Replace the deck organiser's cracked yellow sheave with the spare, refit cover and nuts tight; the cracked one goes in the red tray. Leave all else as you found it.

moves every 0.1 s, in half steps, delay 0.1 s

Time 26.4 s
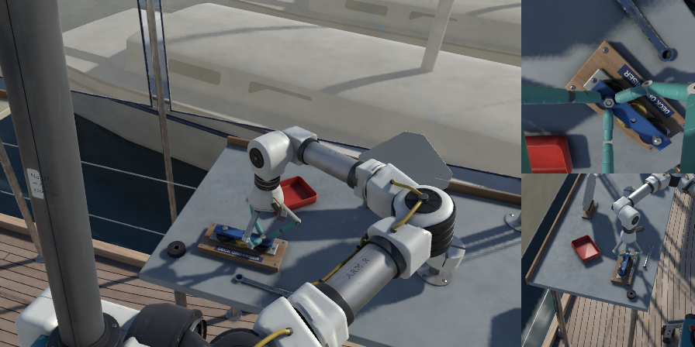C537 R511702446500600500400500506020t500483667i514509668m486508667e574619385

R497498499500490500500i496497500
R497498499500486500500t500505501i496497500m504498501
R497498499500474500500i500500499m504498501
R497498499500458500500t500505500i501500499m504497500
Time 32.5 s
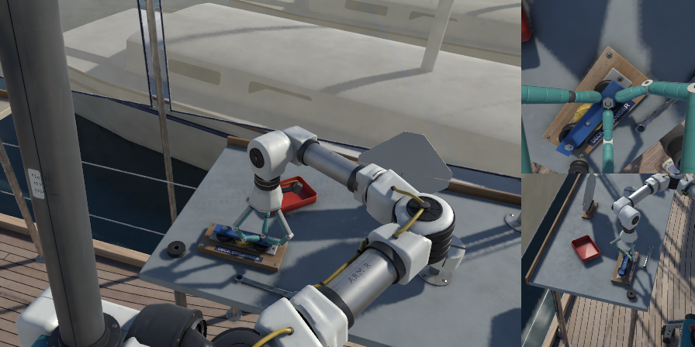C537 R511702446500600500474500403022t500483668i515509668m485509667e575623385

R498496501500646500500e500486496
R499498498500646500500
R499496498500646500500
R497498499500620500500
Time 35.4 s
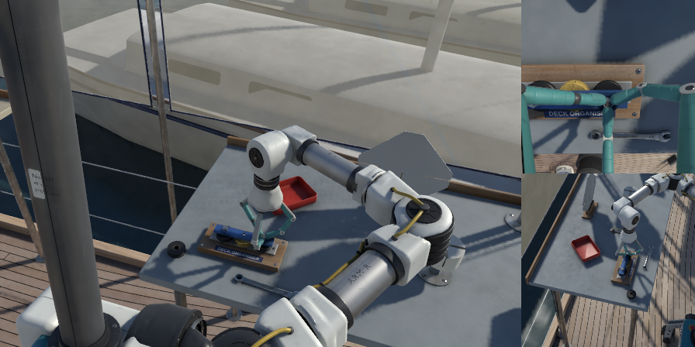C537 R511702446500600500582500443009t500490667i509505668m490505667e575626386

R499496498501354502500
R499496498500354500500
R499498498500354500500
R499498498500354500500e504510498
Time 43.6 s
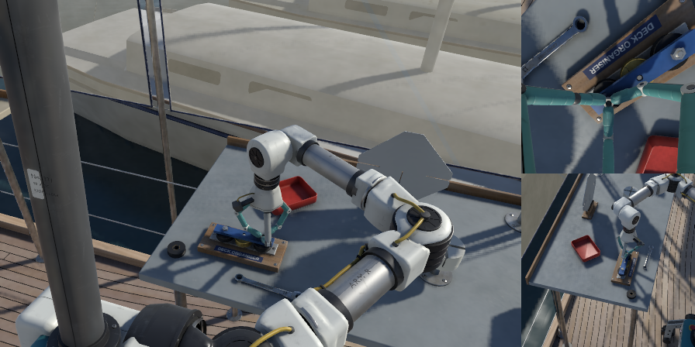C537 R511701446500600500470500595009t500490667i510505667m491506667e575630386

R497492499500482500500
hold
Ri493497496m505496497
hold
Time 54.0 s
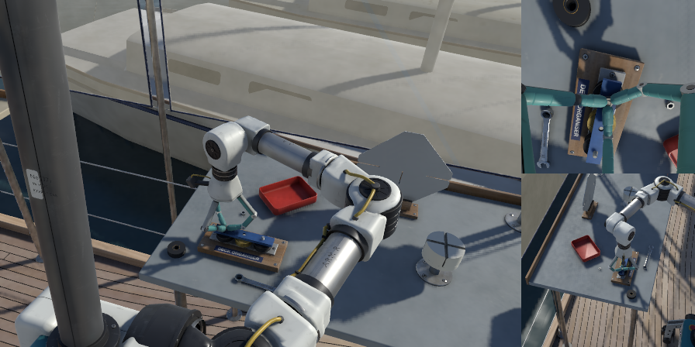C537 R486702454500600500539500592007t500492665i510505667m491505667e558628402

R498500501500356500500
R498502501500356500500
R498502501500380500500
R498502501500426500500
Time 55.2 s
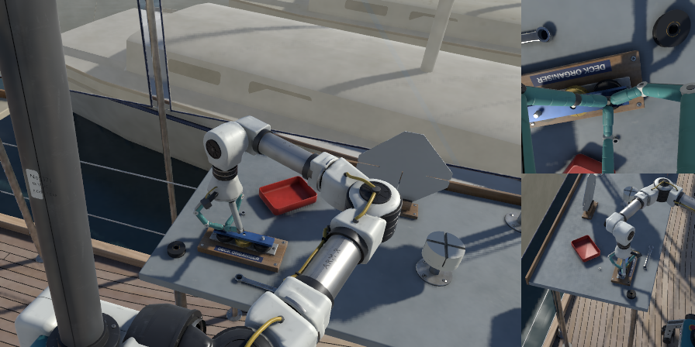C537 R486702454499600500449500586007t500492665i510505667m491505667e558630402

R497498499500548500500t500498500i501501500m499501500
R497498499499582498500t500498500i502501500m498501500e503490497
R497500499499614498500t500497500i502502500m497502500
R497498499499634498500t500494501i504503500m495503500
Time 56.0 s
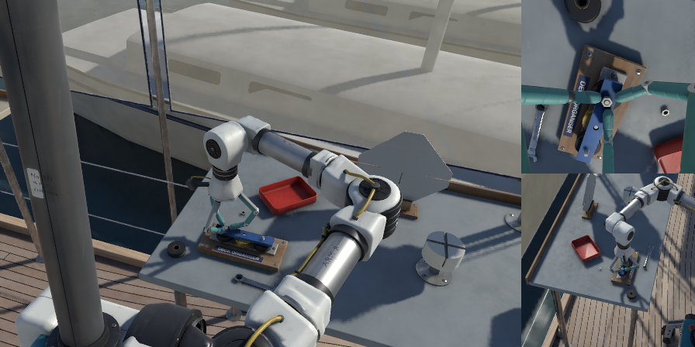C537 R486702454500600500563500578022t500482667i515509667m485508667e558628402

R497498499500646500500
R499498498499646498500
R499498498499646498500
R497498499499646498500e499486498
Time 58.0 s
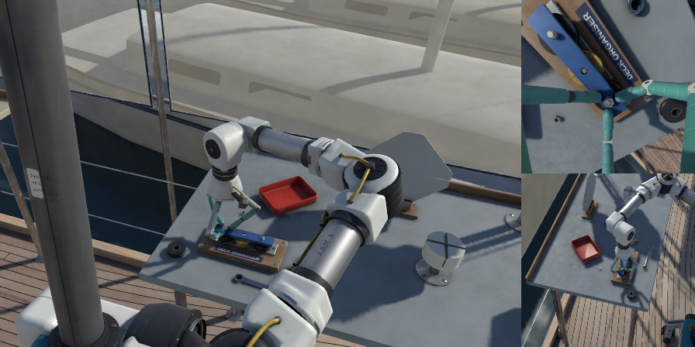C537 R486702454500600500400500495022t500483668i515509667m485509667e555614401

R499498498
hold
hold
R497500499500498500500t500505500i496498500m504498500
R497500499500494500500
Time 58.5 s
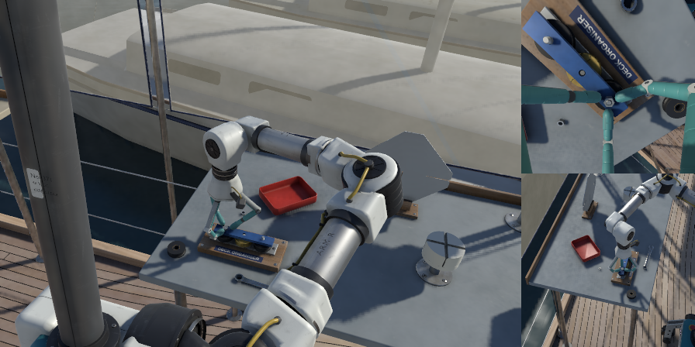C537 R486702454500600500400500497020t500484668i515508667m486508667e555614401

R497502499500490500500t500505500i496498500m504498500
R498500496500484500500t500505500i496498500m504498500
R498498496500474500500t500505500i496498500m504498500
R499498498500460500500t500500499i501500500m504498500
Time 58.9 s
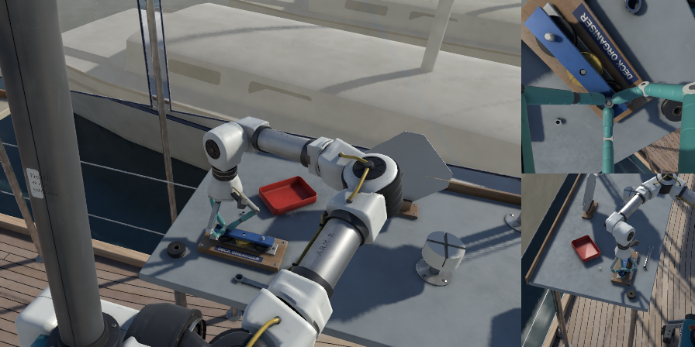C537 R486702454500600500401500489010t500490668i511507668m490506668e555615401

R497498499500426500500t500502498i498498498m502498498
R497498499502392499500t500504497i495496496m505497496
R497498499503368501500t500504498
R499498498500358500500m505498497
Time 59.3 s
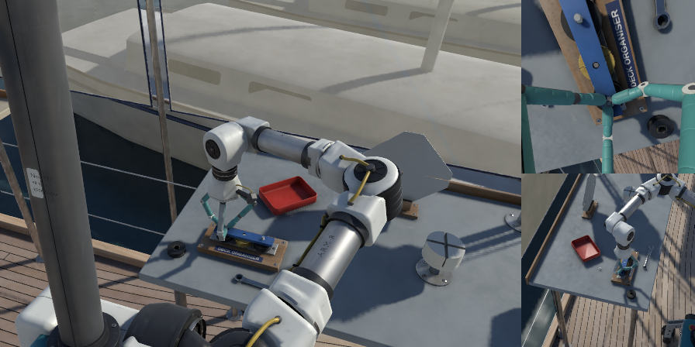C537 R486702454500600500420500440009t500490667i510506667m490505667e556618401

R497498499500354500500t500504498m506498497
R497498499500354500500i495496497m507497496e506516499
R499498498500354500500i494496497
R499496498500354500500
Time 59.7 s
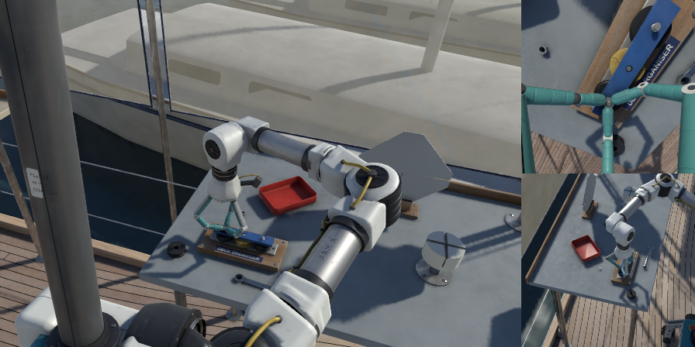C537 R486702454500600500490500400009t500490667i510506667m490505667e557620401

R499498498502354499500
R499498498501354502500t500505497
R499498498501354502500
R500498500500354500500e504514500
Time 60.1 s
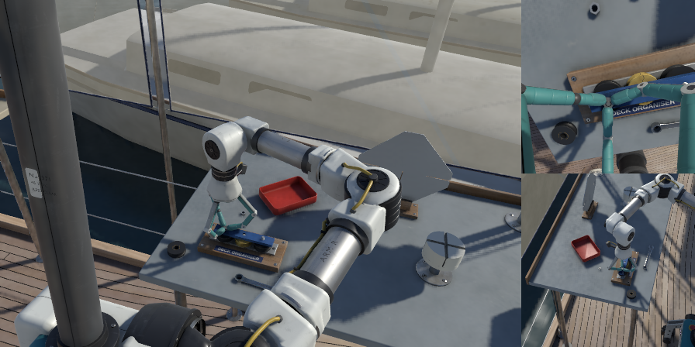C537 R485702454500600500568500426009t500490667i510506667m490505667e557624402

R500498500500354500500
R500498500500354500500
R500498500500354500500
R500498500501354502500e505512498
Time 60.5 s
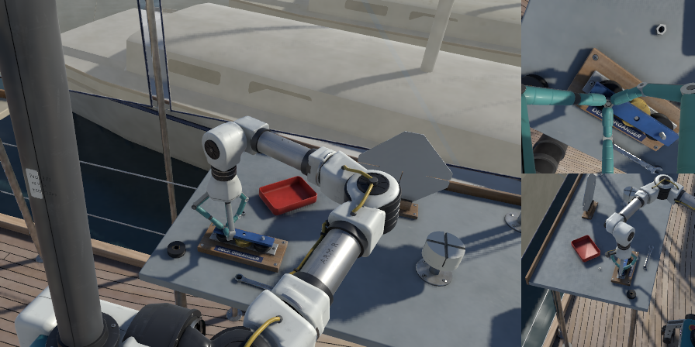C537 R485702454500600500600500501009t500490667i510505667m490505667e557626402

R500496500501356502500
R500496500501356502500
R500498500500354500500
R500498500500354500500
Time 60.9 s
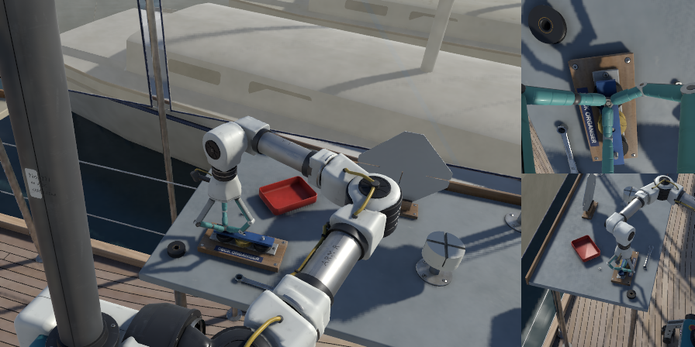C537 R486702454500600500566500575009t500490667i510505667m490505667e558627402

R500498500500354500500
R498498501500354500500e504506498
R498498501500354500500
R498498501500362500500
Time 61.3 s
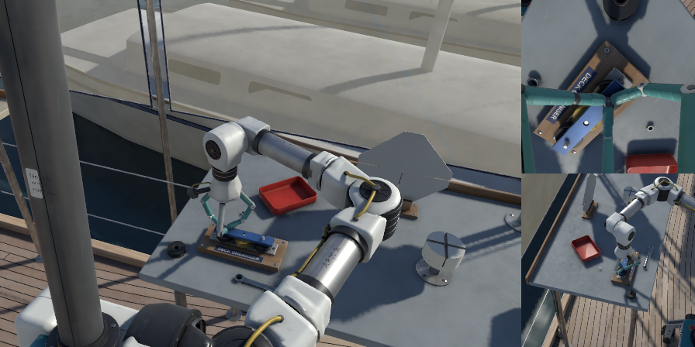C537 R486702454500600500489500599009t500490667i510505667m491505666e558629402

R498498501500402500500
R498498501500446500500
hold
hold
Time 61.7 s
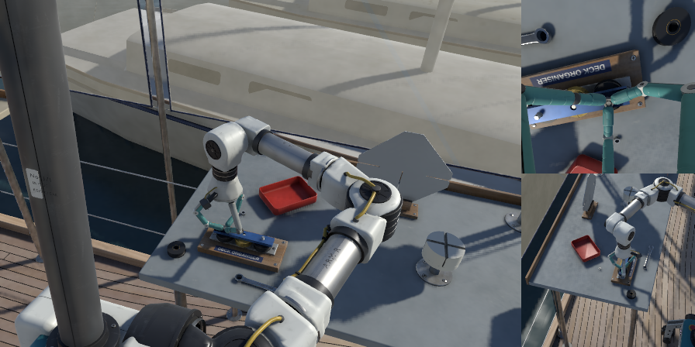C537 R486702454500600500447500585009t500490667i511505667m491505666e558630402

hold
hold
R497496499500506500500t500502499i496499498m503499498
R497496499500512500500t500501500i499500500m501500500
R497496499500528500500t500499500i501500500m499500500
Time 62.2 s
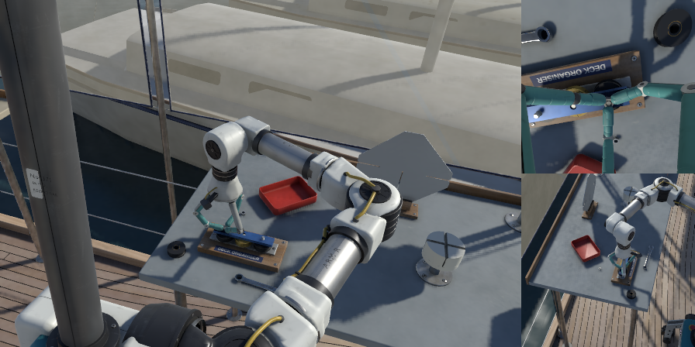C537 R486702454500600500448500585009t500489667i511505667m491505666e558630402

R497496499500548500500t500498500i501501500m498501500
R497498499500582500500t500498500i502501500m498501500
R497498499500612500500t500497500i502502500m497502500
R497498499500634500500t500496500i503502500m496502501e498494501
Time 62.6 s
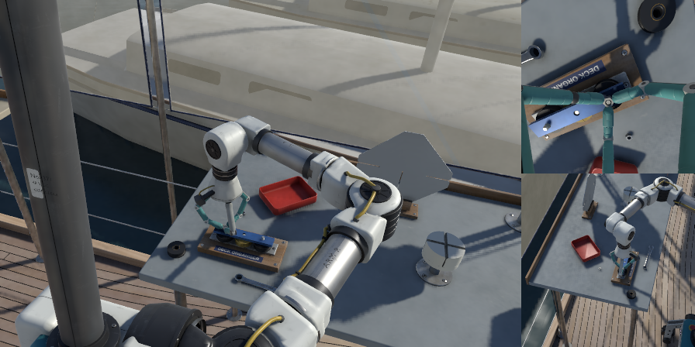C537 R486702454500600500486500599015t500487667i513507668m489507667e558629402

R497498499500642500500
R497498499500644500500t500498500
R497498499500646500500t500499500i500501500e501488497
R497498499500646500500
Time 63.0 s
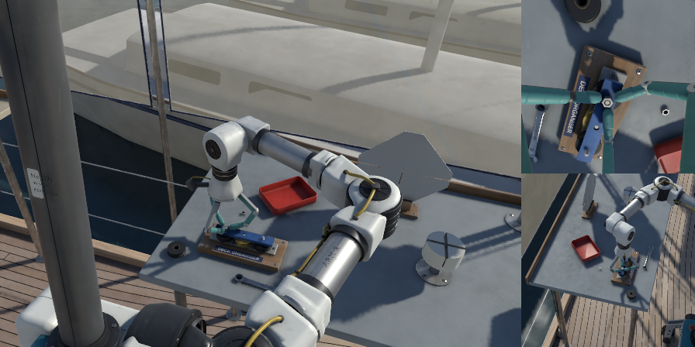C537 R486702454500600500563500578021t500483667i515508668m486508667e558628402

R497498499500646500500
R498498496500646500500
R499498498500646500500e501490497
R497498499500646500500
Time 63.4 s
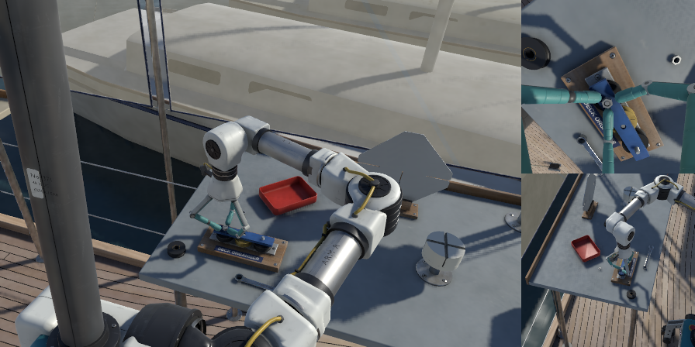C537 R486702454500600500600500505021t500483667i515509668m486508667e558626402

R497498499500646500500
R497498497500646500500
R499498498500646500500e499486498
R497496499500646500500
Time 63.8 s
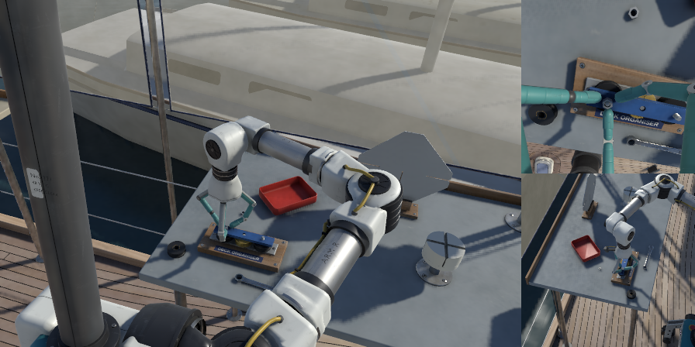C537 R486702454500600500570500429021t500483667i515509668m486508667e558624401

R497498499500644500500
R497498499500644500500
R497498497500646500500
R497498497499646498500e497480497
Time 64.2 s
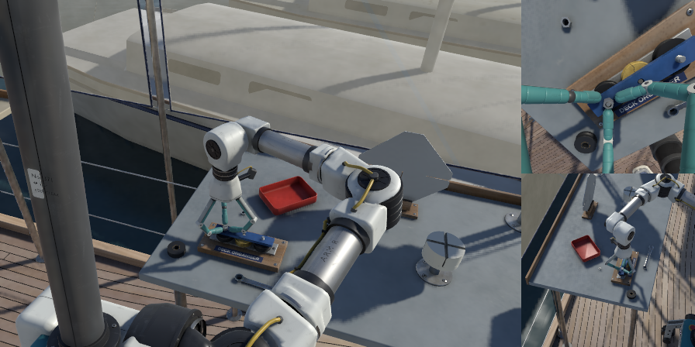C537 R486702454500600500495500400021t500483667i515509668m486508667e557621401

R497498499500646500500
R497498499500646500500
R499498498498646501500
R497498499498646501500
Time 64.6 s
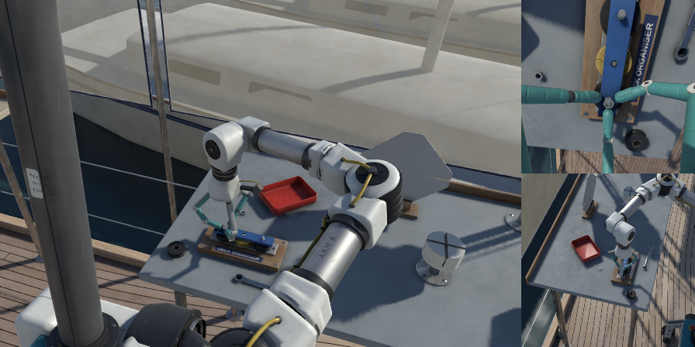C537 R486702454500600500422500437021t500483667i515509668m486508667e556618401

R497498499500638500500
R497498499500598500500e496488500
R499496498500554500500
R499498498
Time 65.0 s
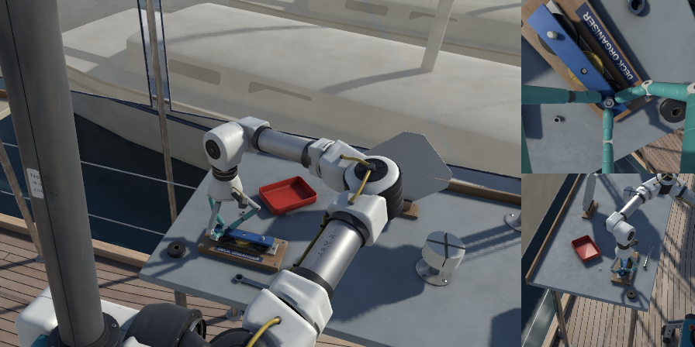C537 R486702454500600500400500495021t500483667i515509668m486508667e556615401

hold
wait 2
R497498499499496498500t500505500i496497500m504498500
R497498499499494498500
R496498500500490500500t500505500i496497500m504498500
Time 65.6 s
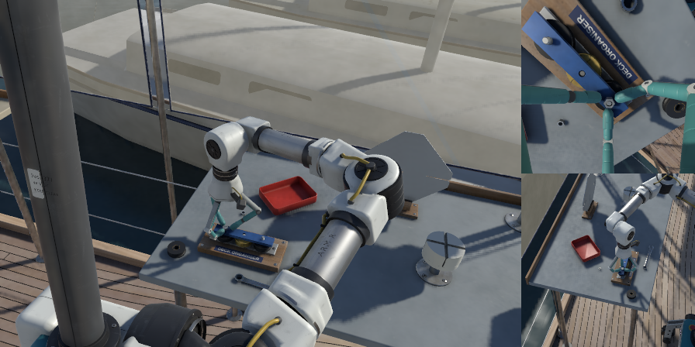C537 R486702454500600500400500496017t500485667i513508668m487507668e556615401

R497498499500486500500t500505500i495497500m504497500
R497498499500474500500t500505500i499500500m504497500
R497498499500458500500t500501500i499500499m501500500
R497498499500424500500t500502498i496497497m504498497
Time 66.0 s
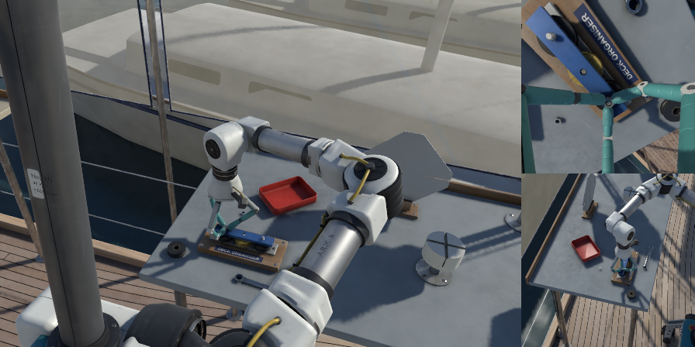C537 R486702454500600500401500486010t500490668i511507669m490505668e556616401

R497498499500392500500t500503497i494496496m505498496
R499498498502368499500e508516499
R497498499502358499500
R499496498502356499500t500504498i494496497m506497497
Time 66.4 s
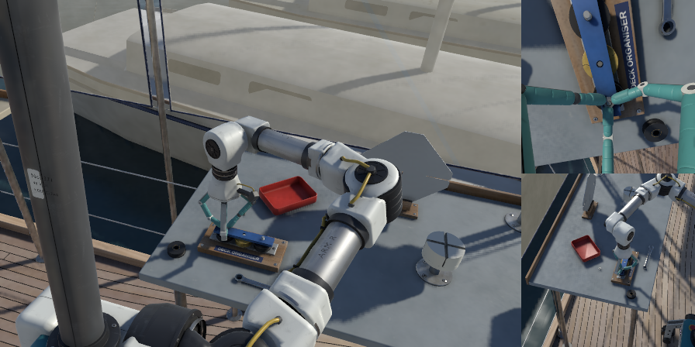C537 R486702454500600500426500432009t500490667i510506667m490506667e556618401

R497496499500354500500t500504497m507497496
R499498498500354500500i494496496
R499498498500354500500
R499496498500354500500t500504498m507496496e504514500
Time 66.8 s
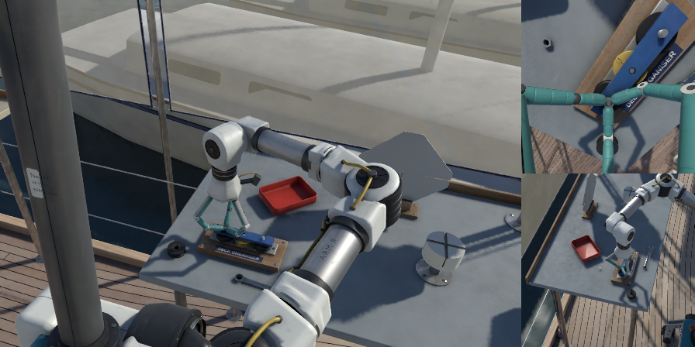C537 R485702454500600500501500400009t500490666i510506667m490506667e557622401

R499498498500354500500
R499498498500354500500
R499498498500354500500
R499498498500354500500
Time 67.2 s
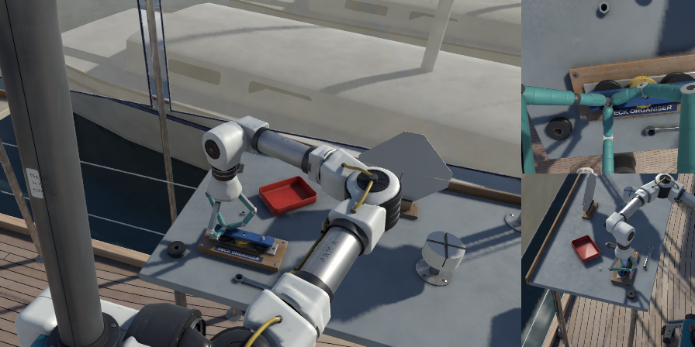C537 R485702454500600500575500434009t500490666i510505667m490505667e557624402

R500496500500354500500e503514501
R500498500501356502500
R500496500501356502500
R500498500500354500500i495497498m508498496e504510498
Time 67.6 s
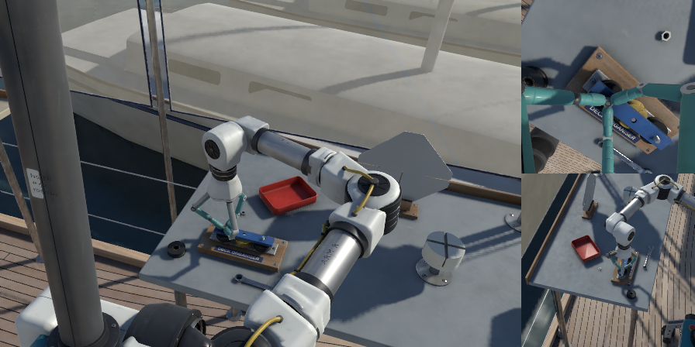C537 R486702454500600500600500501009t500490667i509505667m490505667e558626402

R500496500500354500500
R498498501500354500500
R498498501500354500500
R498498501500354500500
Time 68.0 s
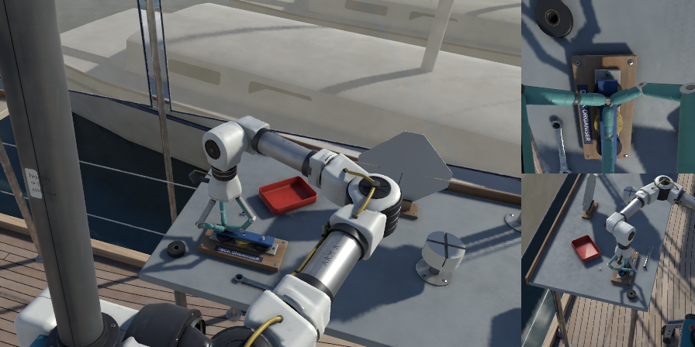C537 R486702454500600500558500581009t500489667i510505668m491505667e558628402

R498498501500354500500
R498498501500354500500e504506498
R497498499500362500500
R497498499500402500500
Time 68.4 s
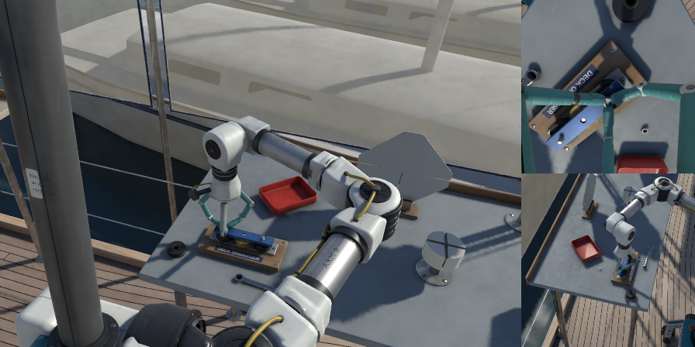C537 R486702454500600500478500598009t500489667i510505668m492506667e558629402

R497498499500446500500i493497496m506496496
hold
Rt500503499i495498498m504497498
hold
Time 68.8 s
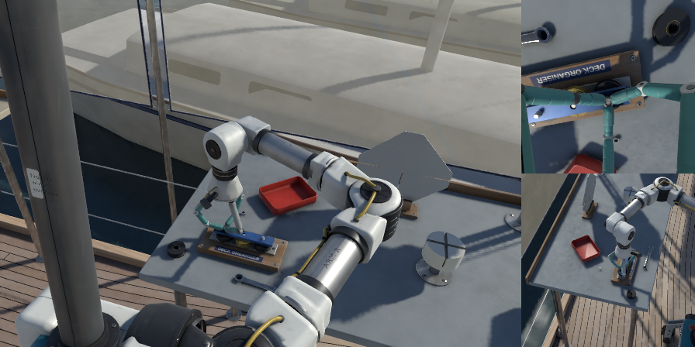C537 R486702454500600500447500585009t500489667i510505668m491505667e558629402

hold
R497498499500504500500t500502499i498499499m502499499
R497498499500510500500t500500499i499500500m501500500
R497498499500526500500t500499500i501500500m499501500
R497498499499548498500t500498500i501501500m499501500
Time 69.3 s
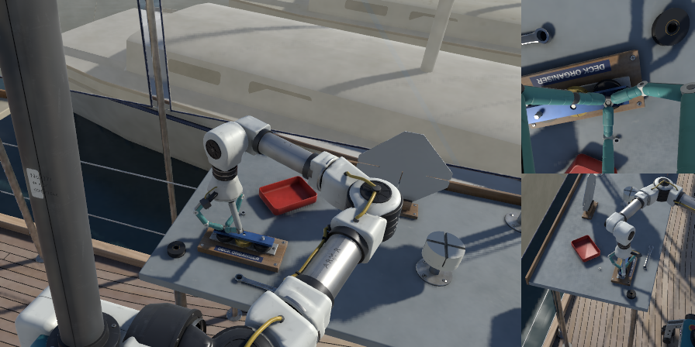C537 R486702454500600500452500588011t500488667i511505668m491506668e558629402

R497498499499582498500t500498500i502501500m498501500
R497498499500612500500t500497500i502502500m497501500
R497498499500634500500t500496500i504503500m496502500e503492497
R499498498500642500500i503502499m496502500
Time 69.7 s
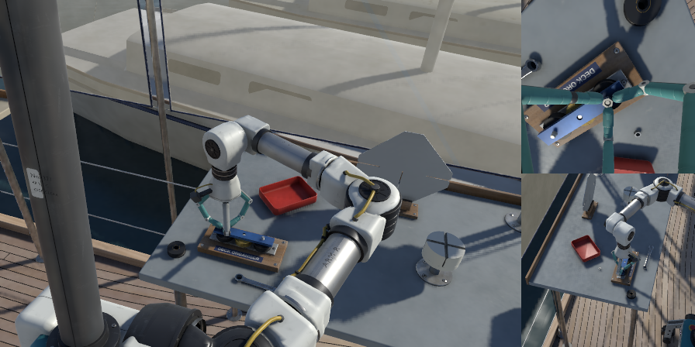C537 R486702454500600500506500600017t500485667i514507668m488507667e558629402

R499498498500646500500
R497498499500646500500i500501499
R497498499500646500500
R497496499500646500500e501486497
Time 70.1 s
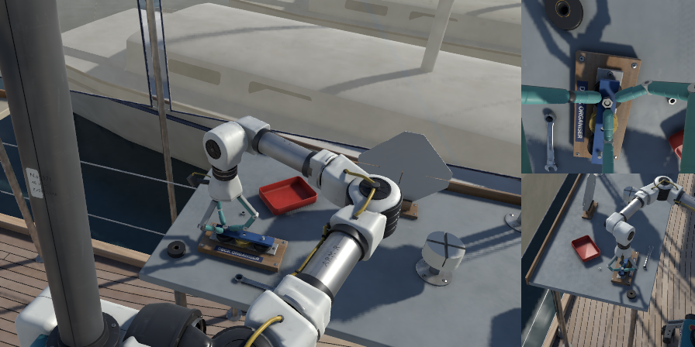C537 R486702454500600500578500563022t500483667i515509667m485509668e558627402

R497498497500646500500
R497498497500646500500
R497498499500646500500
R497496499500646500500
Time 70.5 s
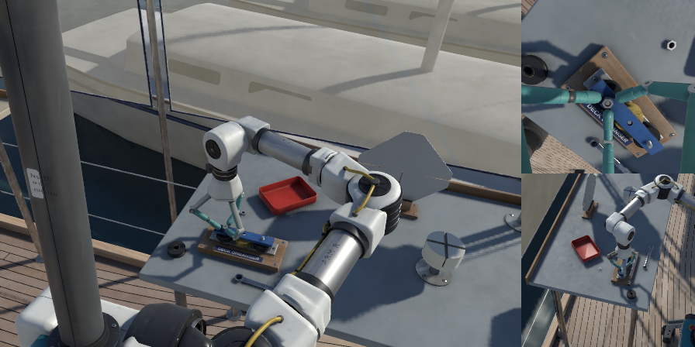C537 R486702454500600500599500484022t500483667i515509667m485509668e558625402

R497498499499646498500
R499498498499644498500e499486498
R497498499500644500500
R497498499500646500500
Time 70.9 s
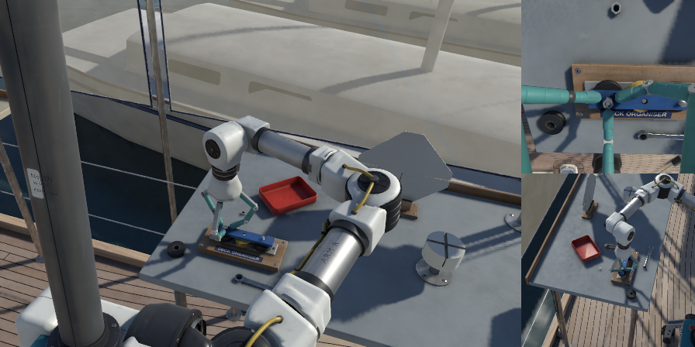C537 R486702454500600500563500422022t500483667i515509667m485509668e557624402

R497498499500646500500
R497498497500646500500e498482496
R497498499499646498500
R499498498499646498500
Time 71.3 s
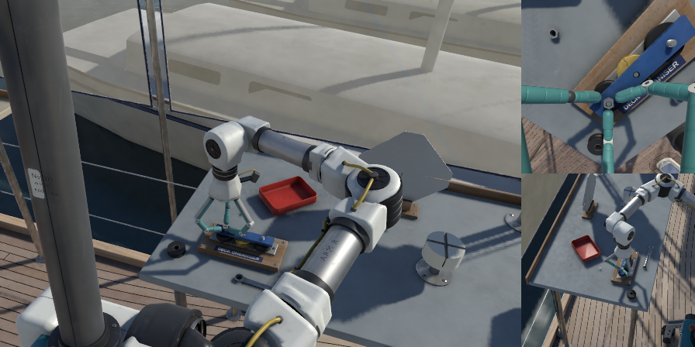C537 R486702454500600500474500403022t500483667i515509667m485509668e557620401

R497498499500646500500
R499498498500646500500
R497496499500646500500
R497496499500638500500e497482497
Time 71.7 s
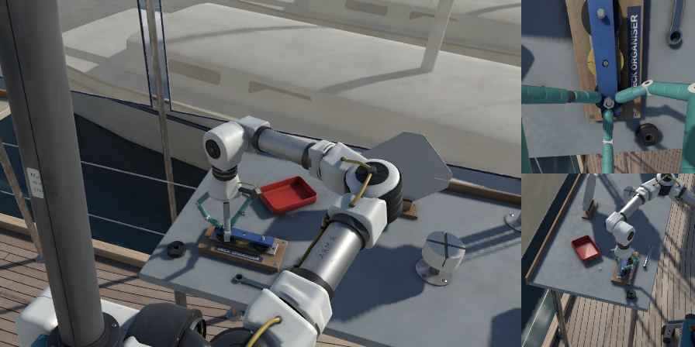C537 R486702454500600500411500455022t500483667i515509667m485509668e556617401

R497498499500598500500
R497498499500554500500
hold
R497498499
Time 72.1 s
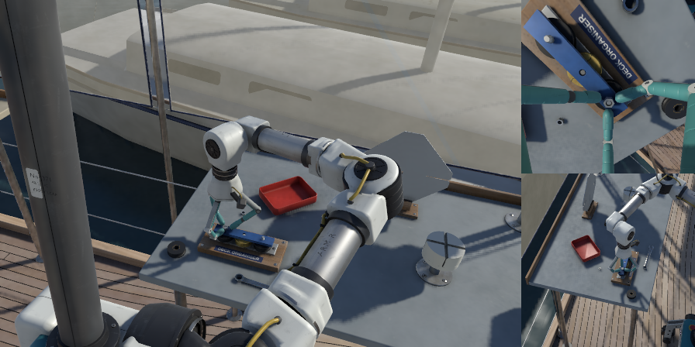C537 R486702454500600500400500496022t500483667i515509667m485509668e556615401

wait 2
R498498496500496500500t500505500i496497500m504497500
R499498498500494500500
R499498498500490500500t500505500m504498500
R497498499500486500500t500505500i496498500m505498500
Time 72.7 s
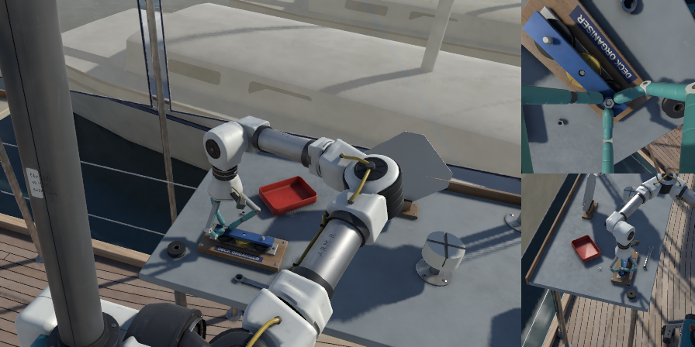C537 R486702454500600500400500495013t500487667i512507667m488506668e556615401

R497498499500474500500t500505500i496498500m505498500
R497498499500458500500t500500501i499500500m501500500
R497498499500424500500t500502498i497498498m503499498
R497498499500392500500t500504496i494496495m506497495
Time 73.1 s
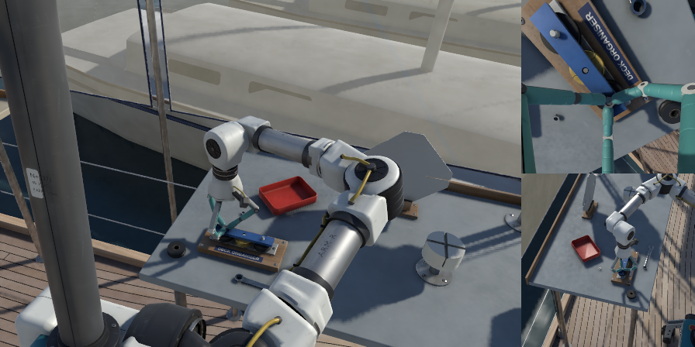C537 R486702454499600500402499479011t500489668i511507668m490506668e556616401

R497498497502368499500t500506495i493495495m507496495
R497498497502358499500t500505497i494496496e503518503
R497496497502356499500t500504498
R499496498500354500500
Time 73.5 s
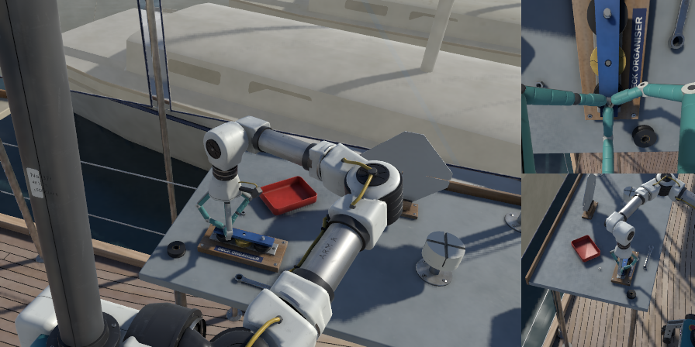C537 R486702454500600500442500419009t500490666i510506667m490505667e557619401

R499496498500354500500
R499498498500354500500e504516500
R499498498502354499500
R499498498502354499500
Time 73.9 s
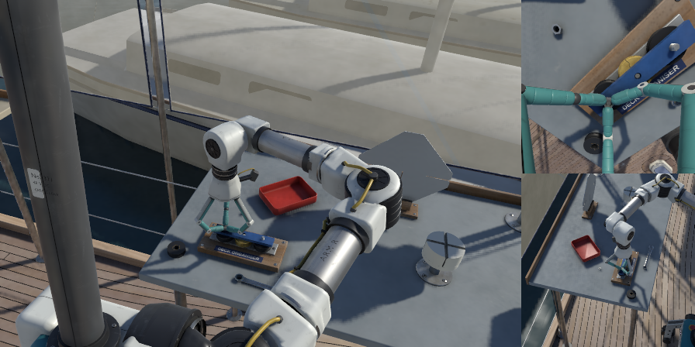C537 R485702454500600500511500401009t500490666i510506667m490505667e557622401

R499498498500354500500
R499498498500354500500
R499496498500354500500e503514501
R500496500501354502500
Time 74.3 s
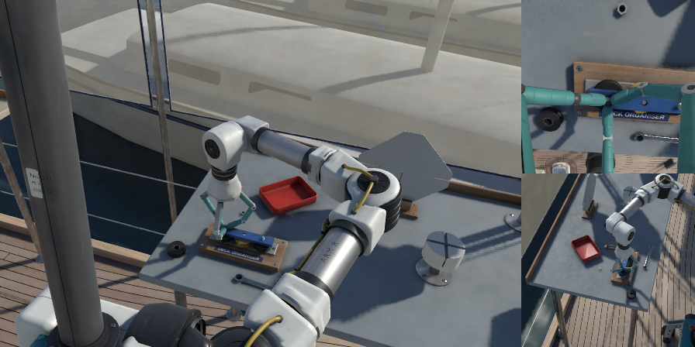C537 R485702454500600500587500451009t500490667i510506666m490505667e557625402

R500498500501354502500
R500498500501354502500
R500498500500356500500e504508498
R500498500500356500500
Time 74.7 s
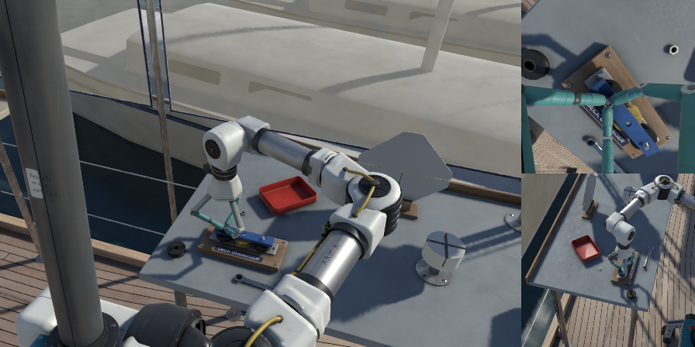C537 R485702454500600500598500522009t500490667i510505666m490505667e558626402

R500496500500354500500
R498498501500354500500
R498496501500354500500
R498496501500354500500
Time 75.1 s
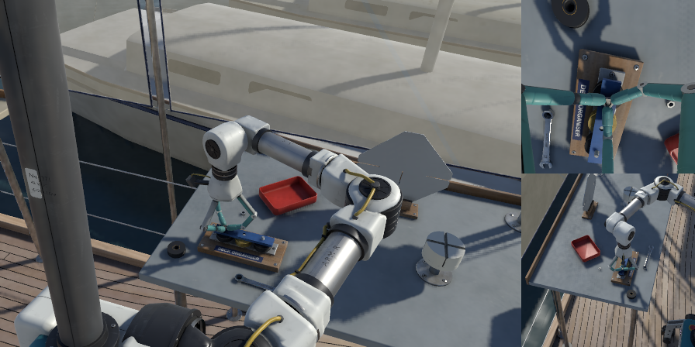C537 R486702454500600500540500592009t500489667i510505666m491505667e558628402

R498496501500354500500e504506498
R497498499500362500500
R497498499500402500500
R497498499500446500500
